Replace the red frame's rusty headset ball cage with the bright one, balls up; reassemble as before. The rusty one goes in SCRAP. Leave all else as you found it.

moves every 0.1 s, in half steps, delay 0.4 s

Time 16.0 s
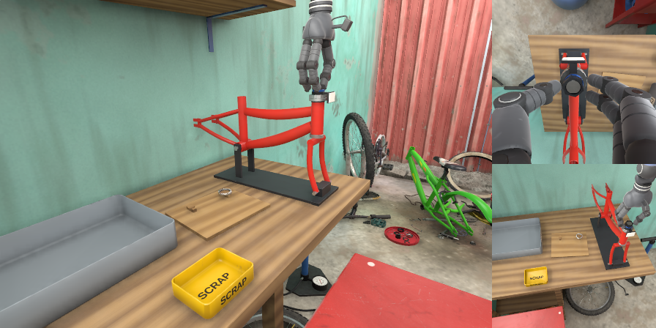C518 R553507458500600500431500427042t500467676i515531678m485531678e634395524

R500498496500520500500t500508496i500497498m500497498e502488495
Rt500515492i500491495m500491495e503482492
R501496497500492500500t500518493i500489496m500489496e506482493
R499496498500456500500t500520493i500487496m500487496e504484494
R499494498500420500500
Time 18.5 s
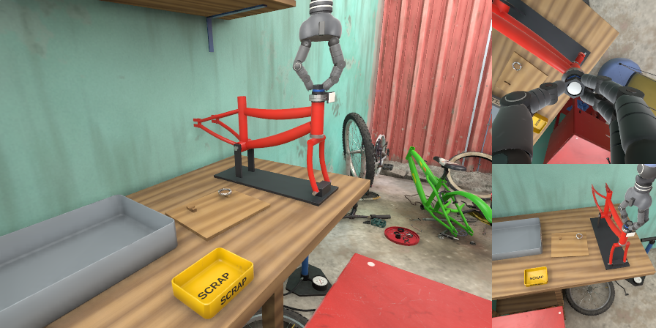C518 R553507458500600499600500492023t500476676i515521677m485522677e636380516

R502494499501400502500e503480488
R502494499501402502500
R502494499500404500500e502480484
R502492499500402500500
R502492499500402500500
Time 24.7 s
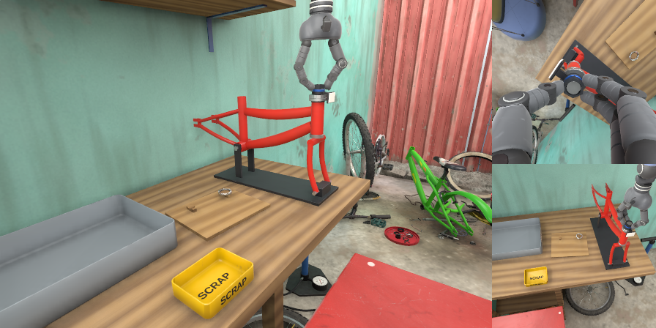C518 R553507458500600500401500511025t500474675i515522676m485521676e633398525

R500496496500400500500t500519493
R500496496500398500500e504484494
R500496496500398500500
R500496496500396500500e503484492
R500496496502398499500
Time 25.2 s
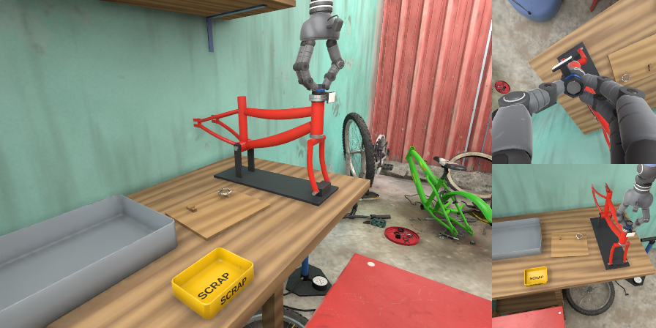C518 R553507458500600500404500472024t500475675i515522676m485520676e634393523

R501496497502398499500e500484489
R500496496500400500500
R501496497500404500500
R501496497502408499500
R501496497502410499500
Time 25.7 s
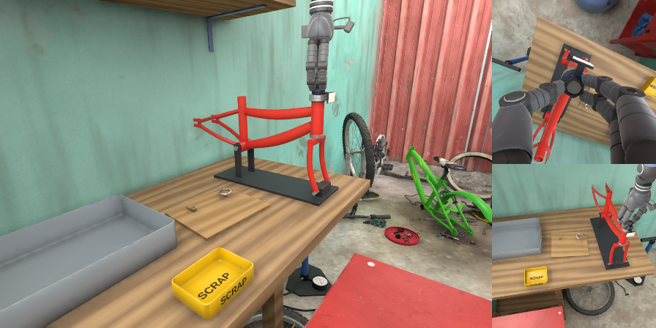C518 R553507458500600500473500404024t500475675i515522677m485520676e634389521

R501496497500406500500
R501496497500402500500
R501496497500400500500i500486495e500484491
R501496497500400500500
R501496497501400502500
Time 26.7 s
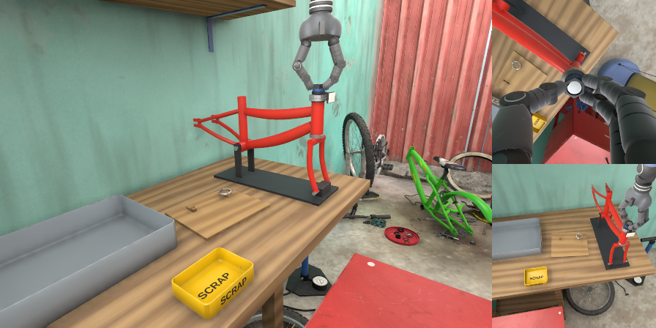C518 R553507457500600499600500495023t500476675i515522677m485521676e635382517

R500494500501400502500e503480486
R500494500500400500500
R500494500500400500500e502480484
R500494500500402500500
R499492498500400500500
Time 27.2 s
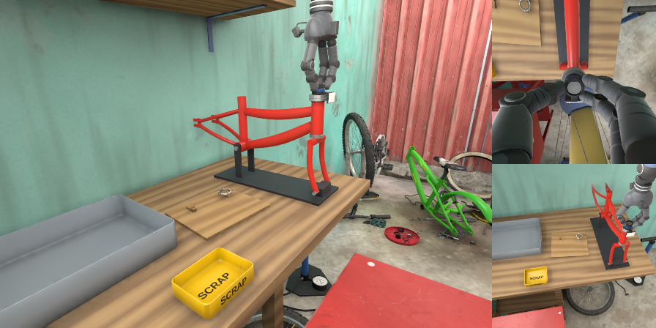C518 R553507457500600500564500577023t500476675i515522677m485521676e636376513

R499492498500400500500e501478482
R499492498500420500500e502480484
R499492498500462500500
R499492498500490500500
hold
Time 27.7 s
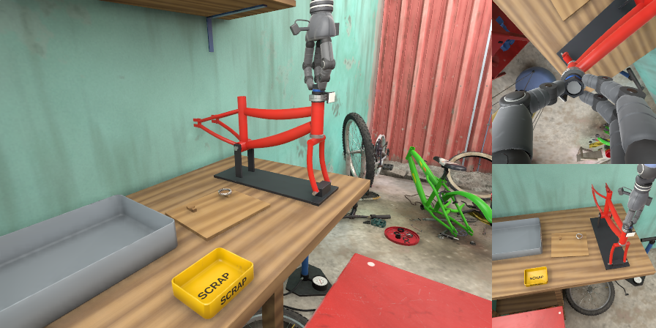C518 R553507457500600500478500598024t500475675i515522677m485520676e636371509

hold
R501498497500500500500
hold
R501496497
hold
R501498497500500500500
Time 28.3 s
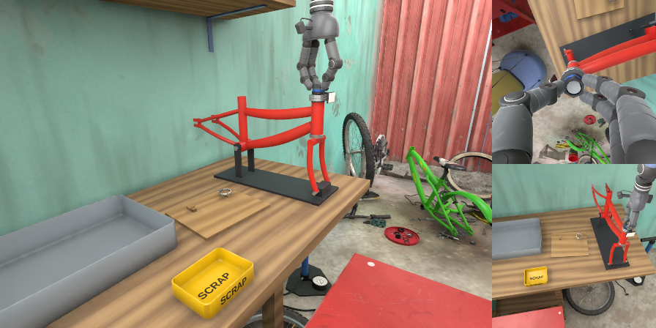C518 R553507457500600500452500588024t500475675i515522677m485520676e636368506

hold
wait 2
R501496497500504500500t500513496i500490497m500493498e498512510
R499494498t500504499i500497499m500498499e498518516
R499494498500504500500t500499500i500501500m500501500e499516513
R499496498t500498500i500502500m500502500
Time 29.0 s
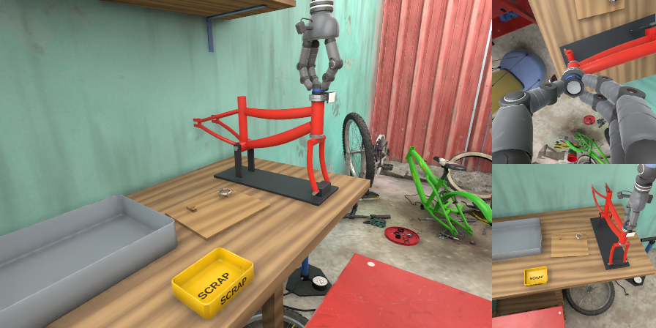C518 R553507457500600500451500587023t500475675i515522677m485520676e636368507

R500498496t500498499i500504500m500504500
R500498496500510500500t500497499i500504500m500504500
R501498497500542500500m500504500
R501498497501578502500t500499500i500503500m500503500
R503500497501596502500t500499501i500503501m500504501e497524519
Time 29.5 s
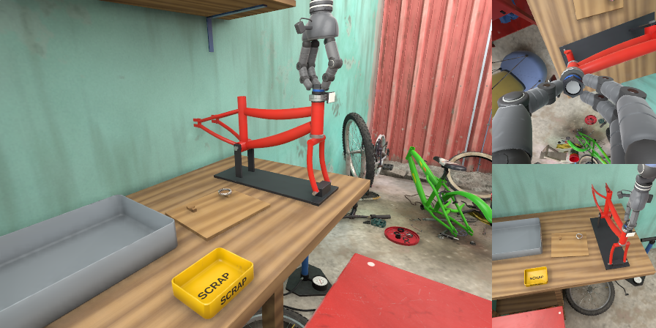C518 R553507458500600500453500588029t500472676i515523677m485522676e636370509

R503498497500598500500t500499501i500503501
R500496496500598500500
R500498496500598500500m500502500e496526515
R501498497500598500500t500499500i500501500m500502501
R501496497500598500500i500501500
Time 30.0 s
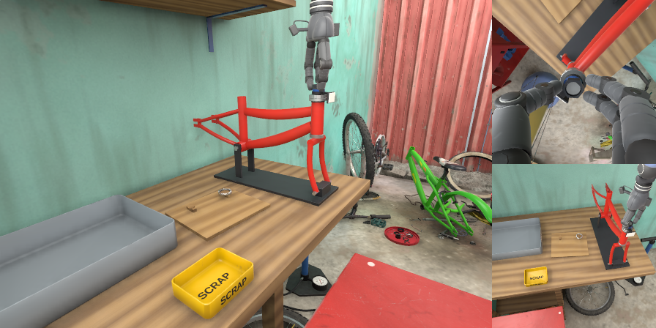C518 R553507458500600500508500600037t500469676i515528677m485528677e636374511

R501496497502600499500i500501500e495520513
R501498497502600499500
R500498496501598502500
R503498497501596502500e500522515
R503498497500596500500
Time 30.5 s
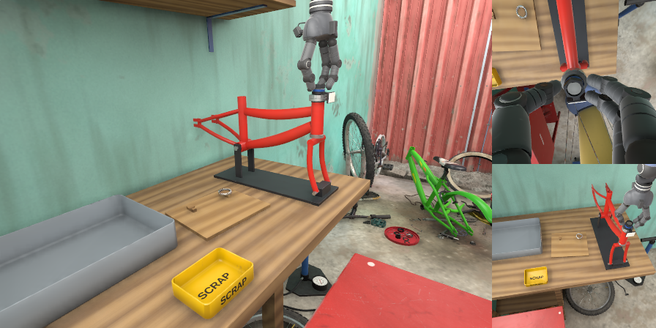C518 R553507458500600499583500555040t500468676i515530678m485531678e636379516

R500496496500598500500e495520509
R500498496500598500500
R501498497500600500500e496520511
R501498497500600500500
R501496497503598501500
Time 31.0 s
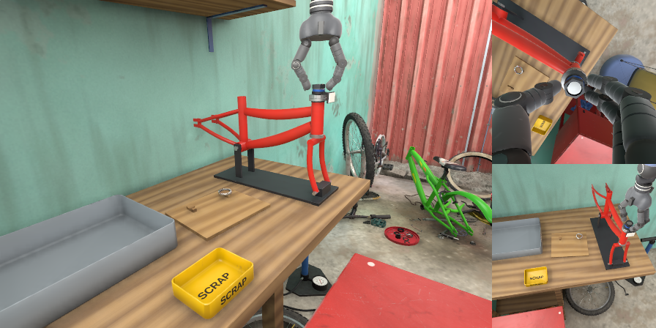C518 R553507458500600499595500469041t500468676i515531678m485531678e635384519

R503498497503596501500e497520508
R500498496500598500500
R501496497500600500500e498520510
R501496497500598500500
R502498495501596502500e498518510
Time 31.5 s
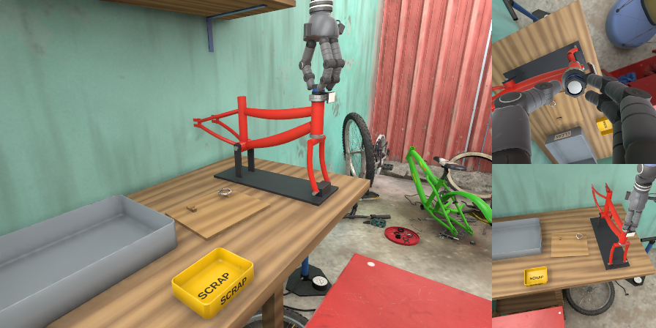C518 R553507458500600500534500406041t500468676i515531678m485531678e634389521

R503500497500598500500
R500496496500598500500e497518508
R501498497500598500500t500501500i500499500m500498500
R501498497501598502500t500509500i500490500m500490500e499516507
R501498497501598502500t500502500i500498500m500498500
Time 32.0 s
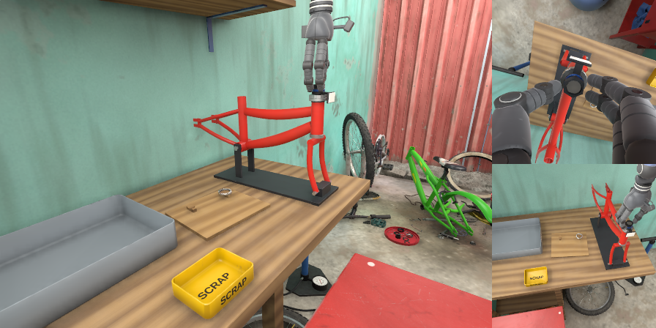C518 R553507458500600500447500415041t500468676i515531678m485531678e634393523

R500496496500584500500t500508497i500494498m500494498e501510506
R500498496500544500500t500515494i500491496m500491496e502496499
Rt500518493i500487495m500487495
Rm500491497e504484494
R498494496500484500500t500518494i500489497m500489497e505478491
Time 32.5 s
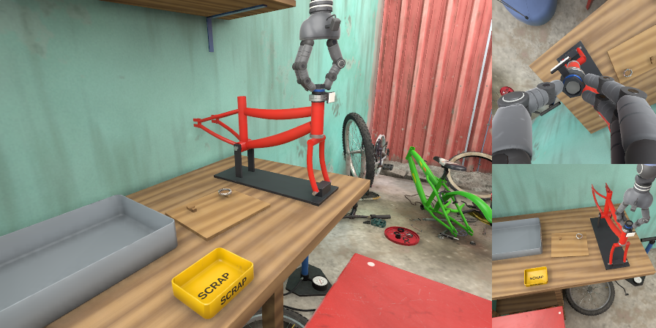C518 R553507458500600500401500489032t500471676i515526678m485526678e633397525

R498494496500446500500
R498494496500412500500t500518494e505484496
R500496496500400500500i500489497
R501496497500400500500t500519493e504484494
R498496496500398500500
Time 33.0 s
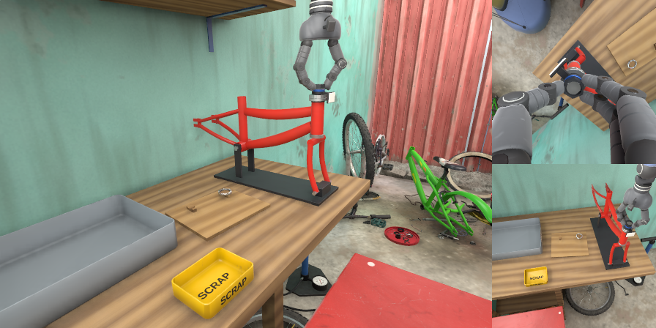C518 R553507458500600500400500492024t500474675i515521676m485521676e633394523

R498496496500400500500e503486492
R501496497500400500500
R501496497500404500500e503486492
R499496498502406499500e499496498
R500496496502406499500
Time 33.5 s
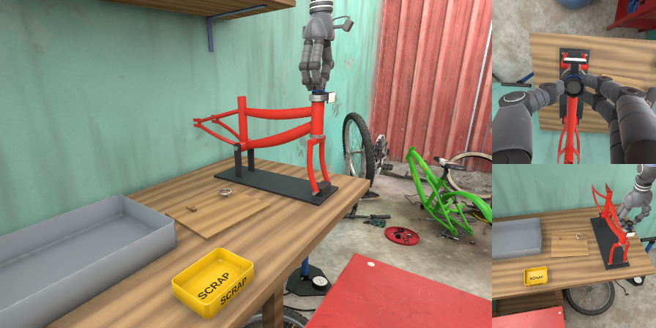C518 R553507458500600500444500417024t500475675i515522676m485520676e634389521

R500496496500402500500
R501496497500402500500e502488495
R501496497500404500500
R501496497500402500500e502484490
R501496497500402500500t500517494i500487496
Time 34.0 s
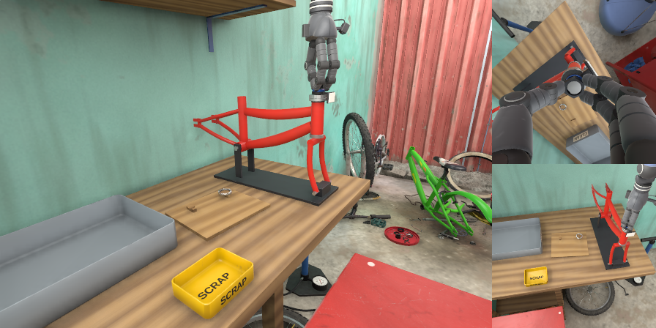C518 R553507458500600500528500404024t500476675i515522677m485521676e635386520

R501496497501400502500
R501496497501402502500e502482488
R501496497500402500500
R502496499502404499500
R502496499500402500500e503484488
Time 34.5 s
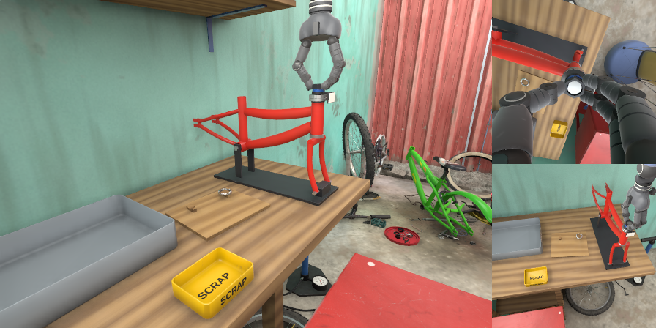C518 R553507457500600499589499454023t500476675i515522677m485521676e635382517

R502496499500402500500
R502494499500402500500e503480488
R500494500500402500500
R500494500500400500500e503480486
R500494500500402500500
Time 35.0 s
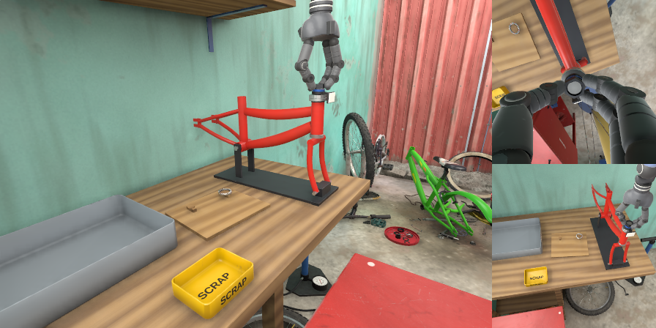C518 R553507457501600500587500550024t500476675i515522677m485521677e636377514

R500494500500402500500e502480484
R500494500500402500500
R500492500500402500500
R499494498500420500500e502482484
R499494498500456500500
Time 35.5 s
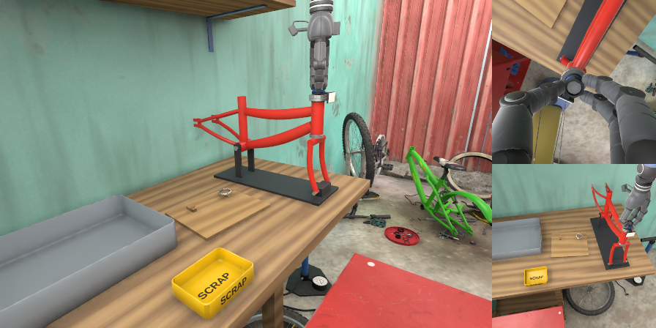C518 R553507457500600500515500599024t500475676i515522677m485521677e636371509

hold
hold
R501498497500500500500
hold
hold
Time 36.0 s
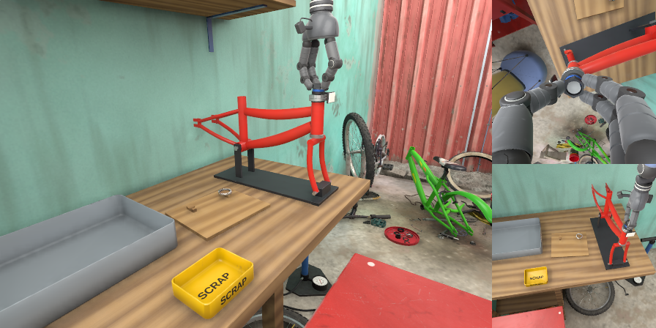C518 R553507457500600500452500588024t500475676i515522677m485521676e636366505

hold
R501498497500500500500
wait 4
R501496497500502500500t500509497i500493498m500495499e498512510
R499494498501504502500t500499500i500499500m500499500e498520516
R499496498t500498500i500501500m500501500e498524520
Rt500498500i500503500m500503500e495526519
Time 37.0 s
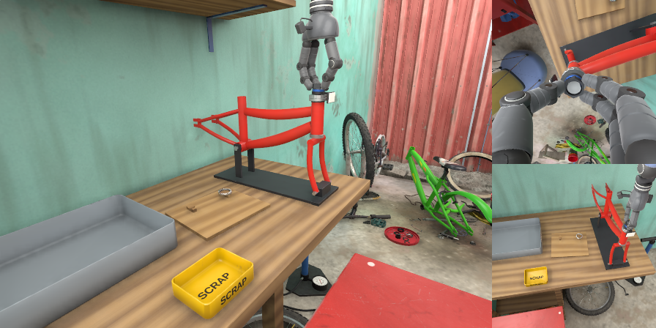C518 R553507457501600499452501588024t500475676i515522677m485521676e636366505

R500498496t500498500i500504500m500504500e493528518
R500500496502508499500t500496500i500506500m500507500e493534525
R500500496500540500500t500496500i500506501m500507501e493542529
R501498497500572500500
R504498498500590500500
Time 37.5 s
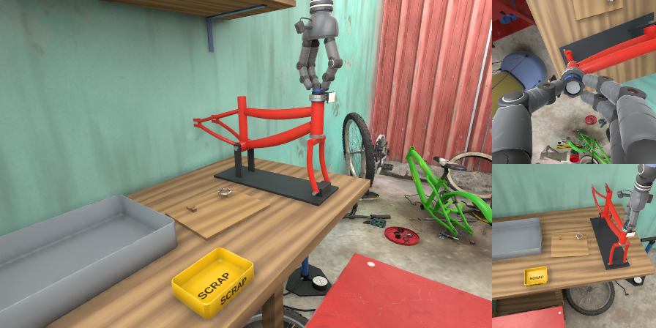C518 R553507458500600500454500589029t500472676i515524677m485523677e637370509

R503498497500594500500
R502496495501598502500i500501500m500501500e497522512
R500496496503598501500
R500496496500598500500
R501498497500600500500e498524516
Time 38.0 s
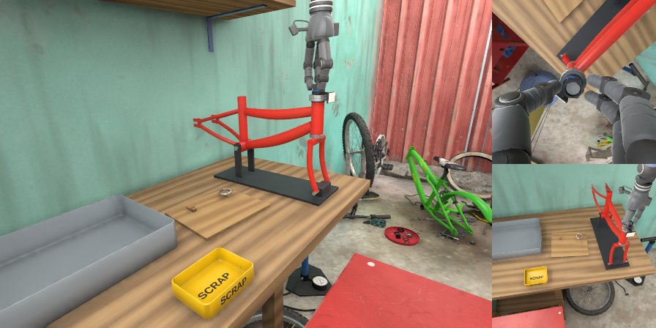C518 R553507458500600500505500600040t500467676i515530678m485530678e636378515

R502500499500598500500
R500498496501598502500e496520511
R500496496501598502500
R503496497500596500500e497516508
R501498497500594500500e498504501
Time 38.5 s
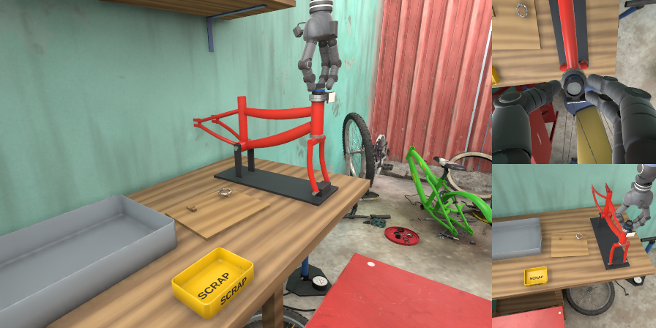C518 R553507458500600500582500557041t500467676i515531678m485531678e635383518

R501498497500594500500
R500498496500592500500e499514507
R501498497500596500500
R501496497501598502500
R503498497501598502500e498520512
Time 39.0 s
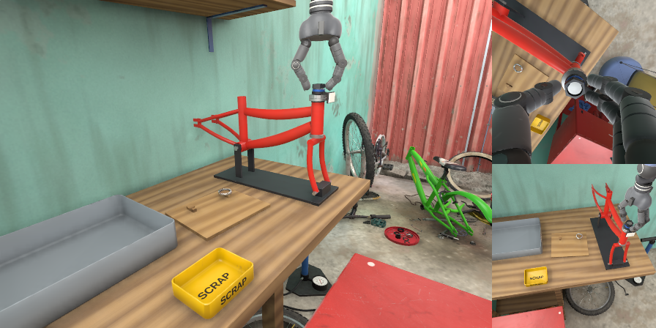C518 R553507458500600500596500473041t500467676i515531678m485531678e635386520

R503498497500596500500
R500496496500600500500
R500498496500600500500e494520507
R501498497500598500500
R501496497500598500500e500516509
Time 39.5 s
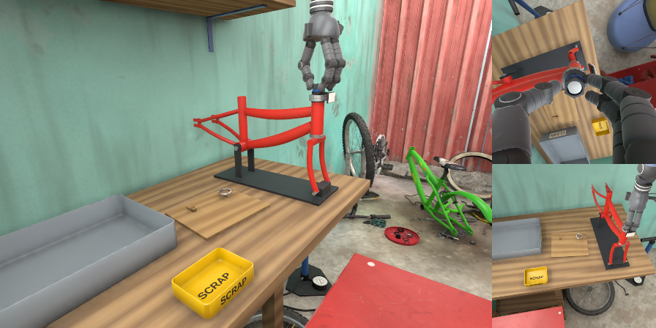C518 R553507458499600500548500412041t500467676i515531678m485531678e635390522

R501496497500598500500
R503498497500598500500e497518508
R503500497500596500500
R500498496500598500500t500506500i500493500m500494500e499516507
R501498497501598502500i500496500m500496500
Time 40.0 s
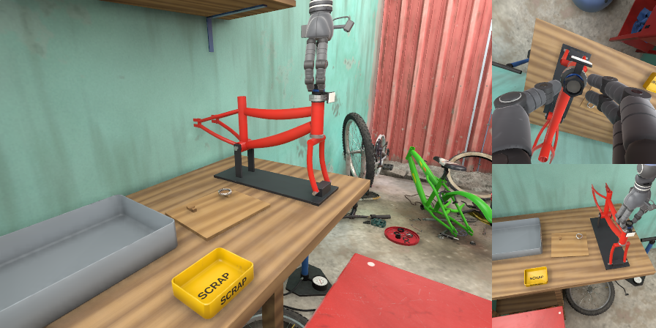C518 R553507458500600500460500408041t500467676i515531678m485531678e634394524

R501496497501594502500t500506499i500495499m500495499
R501496497500562500500t500512496i500492497m500492497e502504504
R500498496t500518492i500487495m500487495e499486494
Rt500517493e500482491
R499496494500494500500t500519494i500487497m500490498e503482492
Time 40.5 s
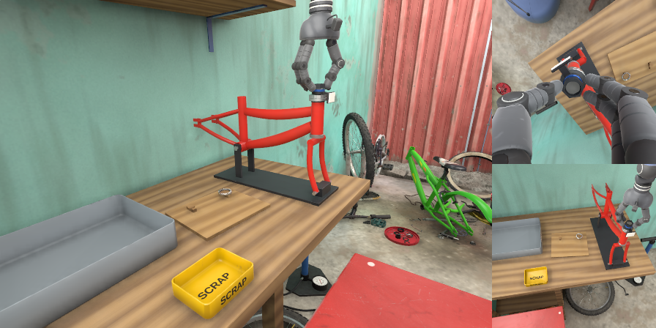C518 R553507458500600500401500483033t500471677i515527678m485527678e633398525

R498494496500462500500e506482493
R498494496500424500500t500518494i500488497
R500496496500402500500t500519493e502486495
R500496496500398500500
R500496496500398500500e501486493
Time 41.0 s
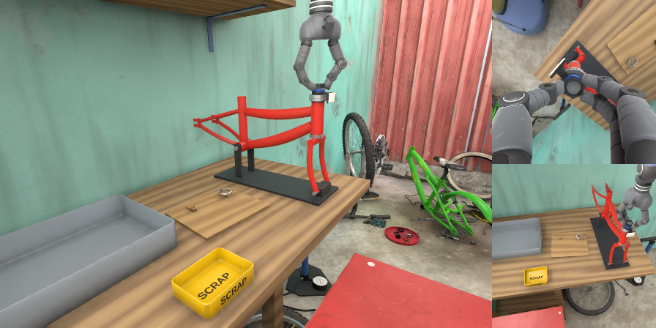C518 R553507458500600500400500498024t500475675i515522676m485520676e633395524

R500496496500400500500
R500496496500400500500e503486492
R500496496500400500500
R500496496502398499500e500484491
R500496496502402499500
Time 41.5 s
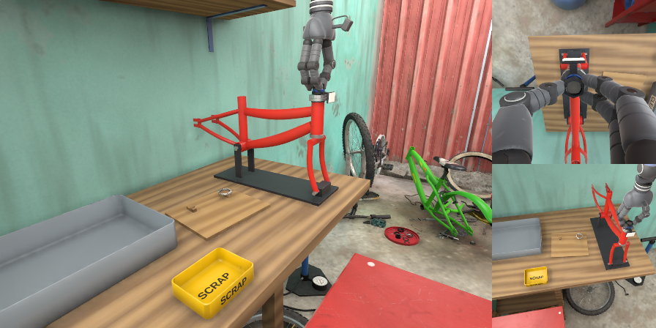C518 R553507458500600500437500422024t500475676i515522677m485520676e634391522

R501496497500406500500
R501496497500408500500
R501496497500406500500
R501496497500404500500
R501496497500404500500
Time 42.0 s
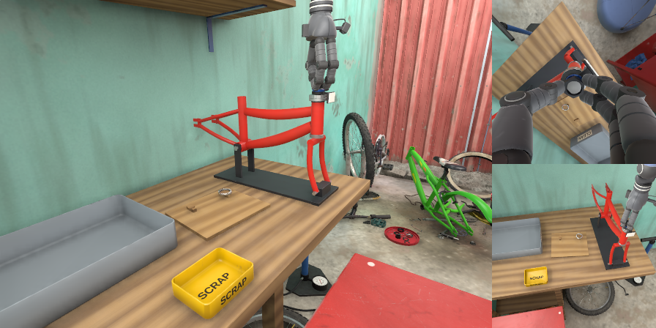C518 R553507458500600500522500403024t500475676i515522677m485520676e634386520

R501496497502402499500t500517493i500486495m500489496e500484489
R501496497503400501500
R501496497501402502500e504480489
R502496499500402500500t500519493i500484495m500487496
R502496499500400500500e502482488
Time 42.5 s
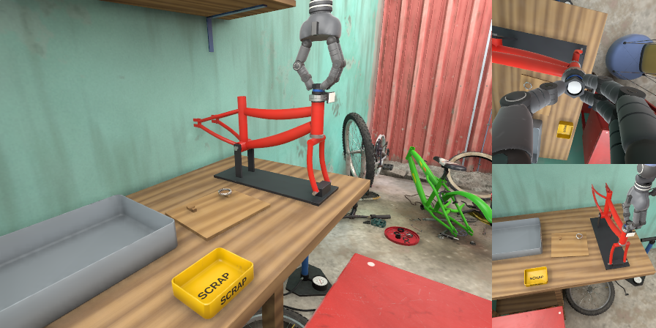C518 R553507457500600499585499447024t500476676i515523677m485521677e635385519

R500496500500402500500
R500496500500402500500e503482488
R500496500500402500500
R500494500500402500500
R500494500500402500500e503482488
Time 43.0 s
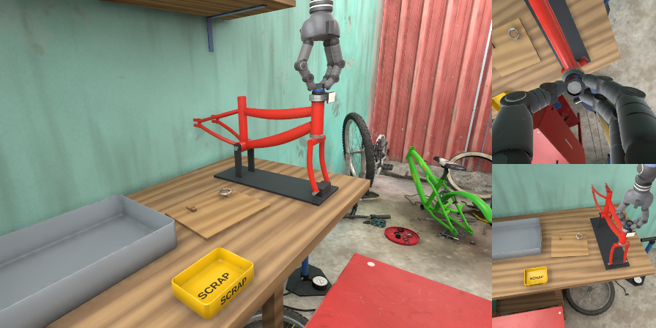C518 R553507457500600500590500543023t500476676i515522677m485521677e635379515

R500494500500402500500
R499494498500402500500e502478484
R499494498500402500500
R499496498500408500500
R499496498500442500500
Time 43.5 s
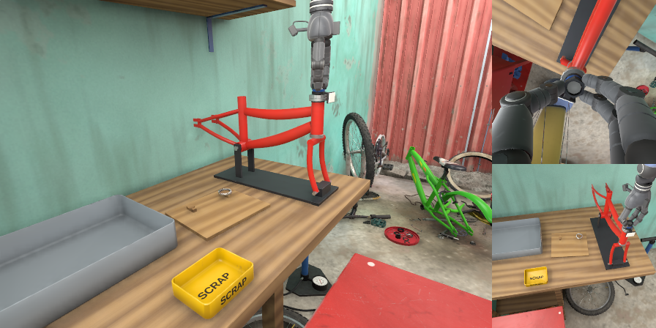C518 R553507457501600500522500598023t500475676i515522677m485520677e636373511

Re500494496
hold
hold
R499488498e502508510
R499480498e506512515
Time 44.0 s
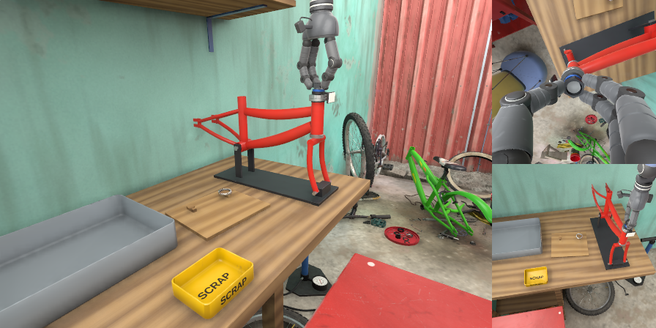C518 R553506457500600500453500588023t500475676i515522677m485520677e636368507

R501476497e507514517
R503478497500500500500e505516517
hold
hold
R500496496
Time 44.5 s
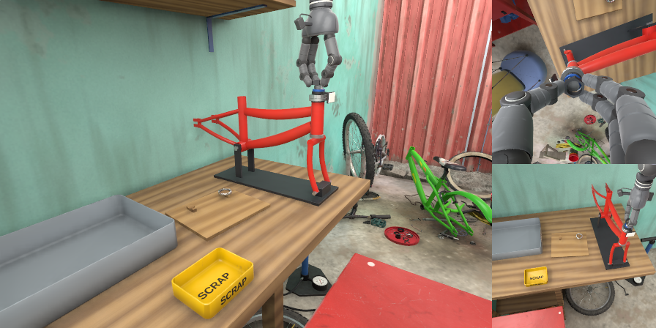C518 R553504458500600500453500588023t500475676i515522677m485520677e637368508

hold
R499494494
R489484485500506500500e487516506
R473474473500512500500e473528503
R445486449500524500500e441528480
